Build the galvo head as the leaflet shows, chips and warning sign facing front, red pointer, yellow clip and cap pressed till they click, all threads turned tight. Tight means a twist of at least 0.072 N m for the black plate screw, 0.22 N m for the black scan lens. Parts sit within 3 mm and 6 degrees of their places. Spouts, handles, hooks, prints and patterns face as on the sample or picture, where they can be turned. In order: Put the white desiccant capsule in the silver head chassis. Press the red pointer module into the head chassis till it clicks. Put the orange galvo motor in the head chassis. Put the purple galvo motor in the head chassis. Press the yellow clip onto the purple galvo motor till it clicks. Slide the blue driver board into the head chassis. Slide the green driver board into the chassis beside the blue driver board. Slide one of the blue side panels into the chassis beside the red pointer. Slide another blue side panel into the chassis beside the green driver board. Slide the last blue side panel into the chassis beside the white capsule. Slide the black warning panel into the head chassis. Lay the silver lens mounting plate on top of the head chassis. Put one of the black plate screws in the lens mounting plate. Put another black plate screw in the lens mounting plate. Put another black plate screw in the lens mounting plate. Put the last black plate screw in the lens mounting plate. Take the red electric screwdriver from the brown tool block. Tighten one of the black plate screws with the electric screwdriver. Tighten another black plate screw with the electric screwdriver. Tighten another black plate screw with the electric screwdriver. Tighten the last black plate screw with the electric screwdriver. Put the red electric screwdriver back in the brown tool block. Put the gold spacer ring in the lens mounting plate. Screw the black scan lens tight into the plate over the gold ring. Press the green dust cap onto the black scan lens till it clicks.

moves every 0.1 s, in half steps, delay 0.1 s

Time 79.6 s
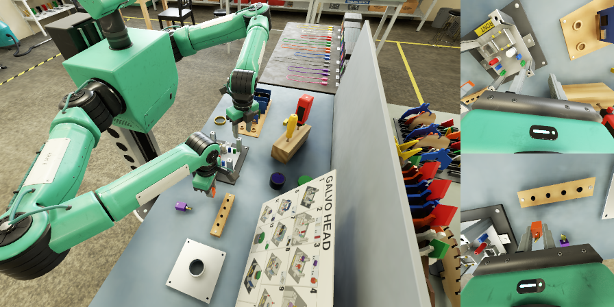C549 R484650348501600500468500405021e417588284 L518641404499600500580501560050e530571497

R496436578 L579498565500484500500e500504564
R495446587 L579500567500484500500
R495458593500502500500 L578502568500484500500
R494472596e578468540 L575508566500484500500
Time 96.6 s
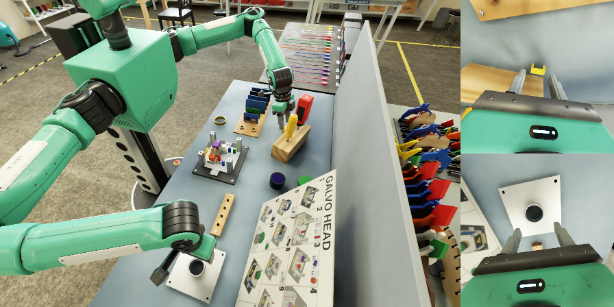C549 R477657290499600501406499534070e385592281 L561658428519597484559501581050e529583526

R498504490
R498498501
L499498503
hold
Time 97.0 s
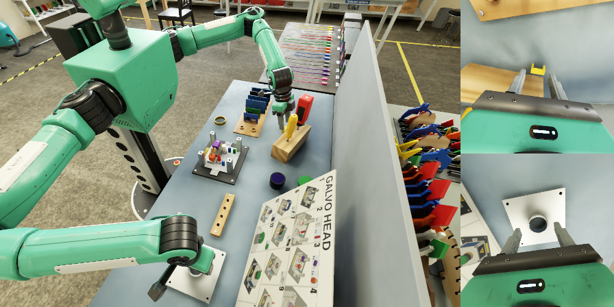C549 R476658288500600501406500534070e384593281 L561658428519597484559501581050e529583526

hold
R499498503
hold
R501498504 L499498504
R502498506
hold
L499500503
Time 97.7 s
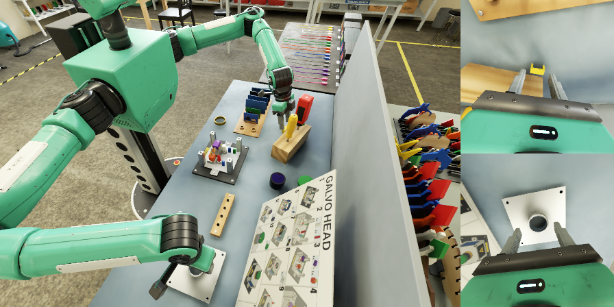C549 R477658288500600500406500534070e385593281 L561658428519597484559501581050e528583526

hold
hold
L499502503
L501508502
L502516499
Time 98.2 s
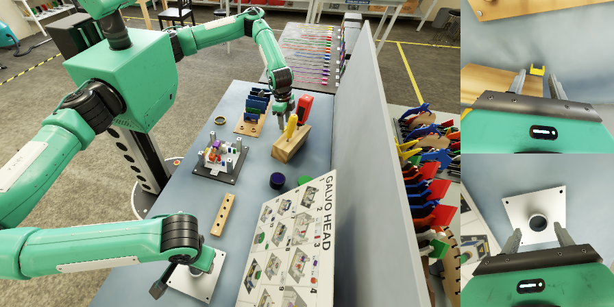C549 R477658288500600500406500534070e385593281 L561659428520597485559501581050e529584526

L502522499
L500520500
L501512502
L501504502
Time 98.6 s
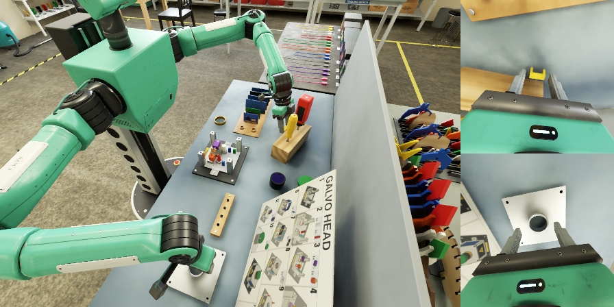C549 R477658288500600500406500534070e385593281 L562663428519597484559501581050e529586525

L499500503500500500460
L499498503500500500460
L499498503499500498461
hold
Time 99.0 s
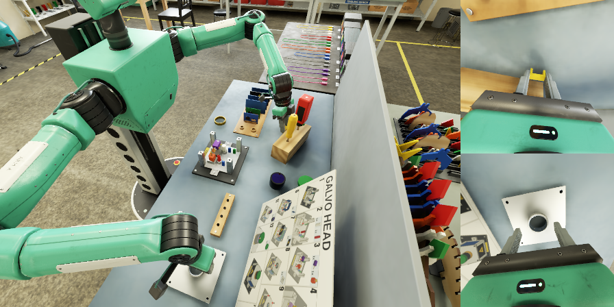C549 R477658288500600500406500534070e385593281 L562663428520597484559501581031e529586525

L499496503500500500500
L499488503
L496476501500498500500
L489454498501492502500
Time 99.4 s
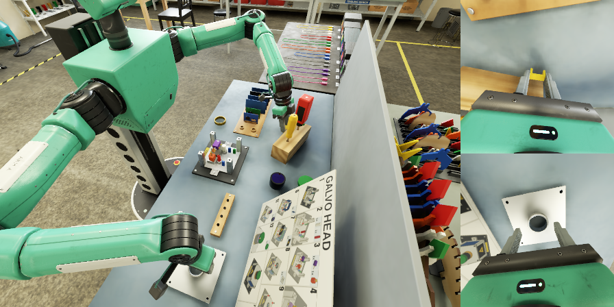C549 R477658288500600500406500534070e385593281 L562661428520597485559501581031e529585525

L476436492499484504500
L456426484500472506500
L438426476501458508500e499448467
L423434468501448508500e500448453
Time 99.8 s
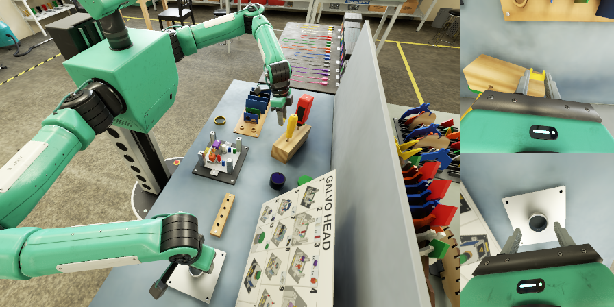C549 R477658288500600500406500534070e385593281 L553646424518598489540503591031e528576522

L413446465501440508500e500456442
L405466462503434508500
R499496503 L403482461503432508500
L400492460502430506500
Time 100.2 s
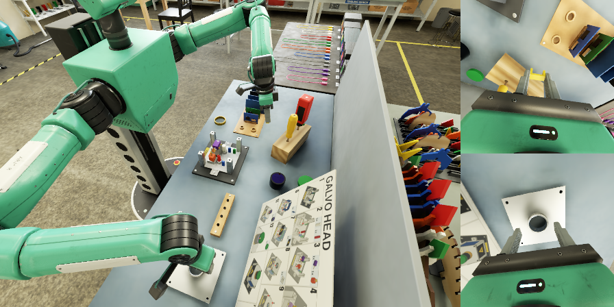C549 R477658288500600500406500534070e385593281 L533638416516599500493501600031e528567508

L400496459503428503500e495472415
L401498461504430501500e489470410
L400498459504430499500e486474407
L400498459505428496500e481476405
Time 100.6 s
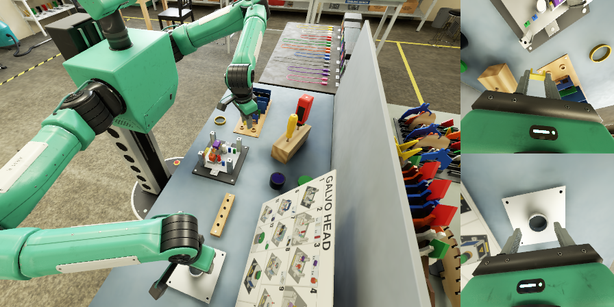C549 R477658288500600500406500534070e385593281 L511638407512599511444498583031e526561489

L401498461505430496500e474478403
L406498464506434494500e469478409
L416498467506440494500e468480416
L438498476504456494500e476488439
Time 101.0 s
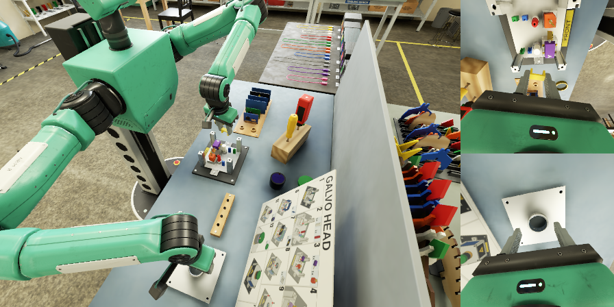C549 R477658288500600500406500534070e385593281 L491638398508597522411497546031e519555469

L461502486502472495500
L479514495499486498500
L492522501500494500500
L499522503
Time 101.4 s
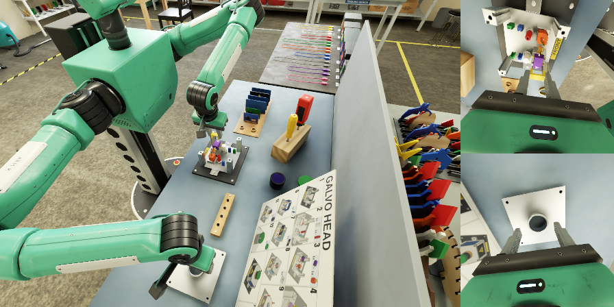C549 R477658288500600500406500534070e385592281 L485640396507597525406499533031e517556463

L501516502
L499508503
hold
hold
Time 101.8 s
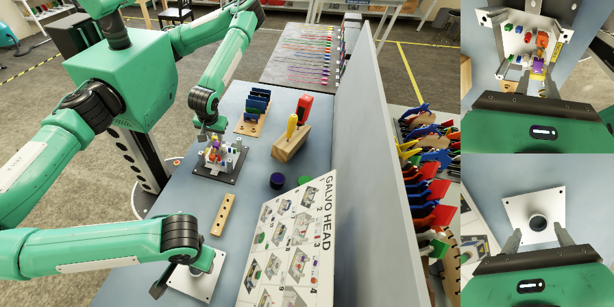C549 R477658288500600500406500534070e385592281 L485643396507597525405499533031e518557462

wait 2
L501506502
L501514502
L499514503500502500500
L499508503
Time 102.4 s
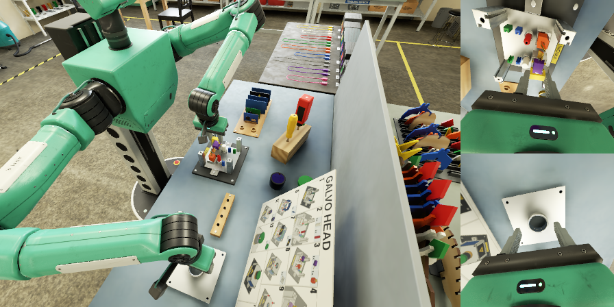C549 R477658288500600500406500534070e385592281 L485645396507597525406499533031e518558462

L499506503
L499508503
L499510503
L499512503
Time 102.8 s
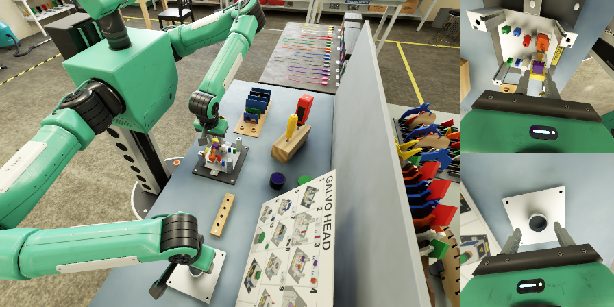C549 R477658288500600500406500534070e385592281 L485648396507597525406499533031e518559461

L499514503
L499514503
L499514503
L499516504
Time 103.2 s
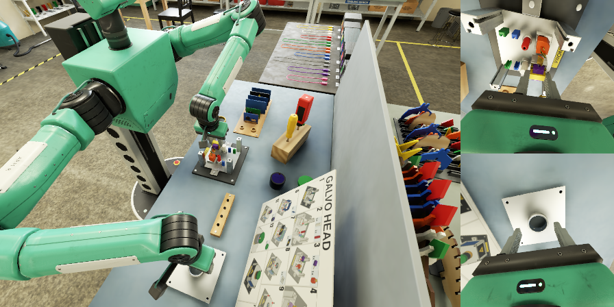C549 R477658288500600500406500534070e385592281 L485650396507597525406499533031e519561461

L499522504
L500528506
hold
hold
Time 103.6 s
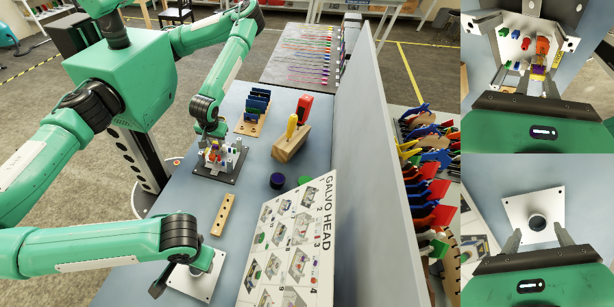C549 R476658288500600500406500534070e385592281 L485650396508597525406499533031e519561460

L499516504
L499506504
L499500503
L499494503500500500500
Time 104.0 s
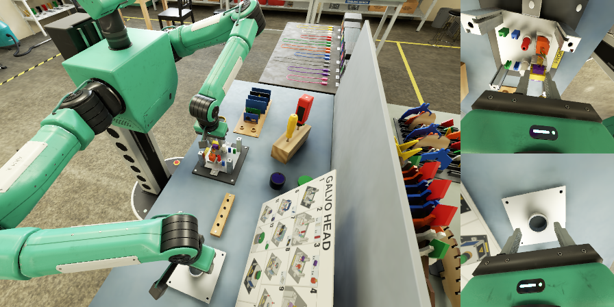C549 R477658288500600500406500534070e385592281 L485650396507597524406499533031e519561461

hold
hold
hold
hold
L499494503500500500510
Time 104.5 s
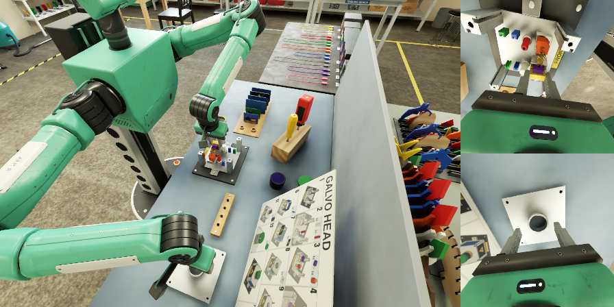C549 R477658288500600500406500534070e385592281 L485650396507597524406499533031e519561461

L499494503500500500508
hold
hold
L499498503
L499490503
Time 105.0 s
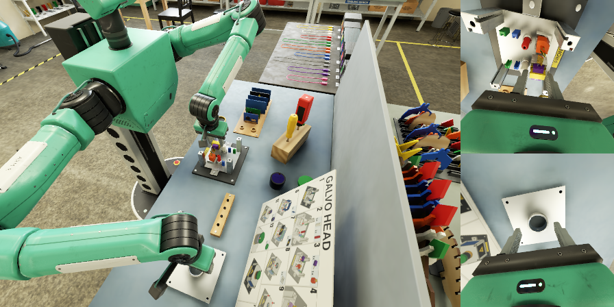C549 R477658288500600500406500534070e385592281 L485649396507597524406499533039e519561461

L499478503
L499464504
L502456506500496500500
L510462516497488497500e499476526
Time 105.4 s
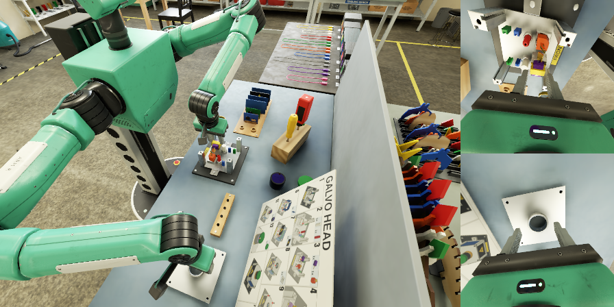C549 R477658288500600500406500534070e385592281 L486644396507597524406499533039e518557463

L518478527494476496500e503476537
L531490544492462495500
L543498559488450491500
L550502567486440490500
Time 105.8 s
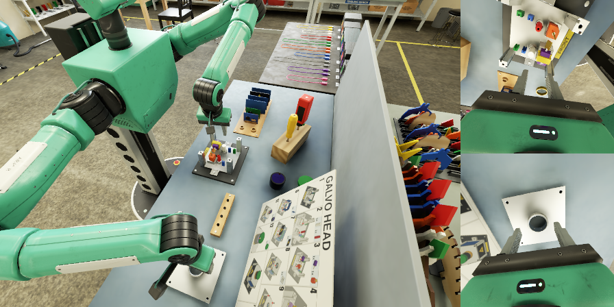C549 R477658288500600501406500534070e385592281 L493640404506598520400505505039e520552476

L553502570487436492483
L554502572487434494500
L554502572487434494500e502492599
L554502572488434496500e497494597
